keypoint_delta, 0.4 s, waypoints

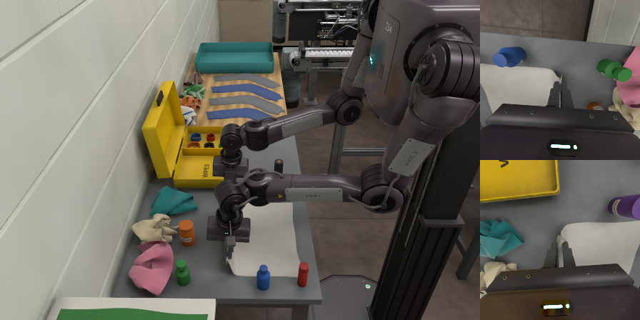R -47 828 972, -6 100 0, 100 6 -3, 10. L -48 828 706, -7 100 0, -100 -7 3, 3. Base. Camera 905, -1 59 81, 100 2 0

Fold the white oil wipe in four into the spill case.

R545479498480495502470499502 L545479498471494501480500500 B500500500
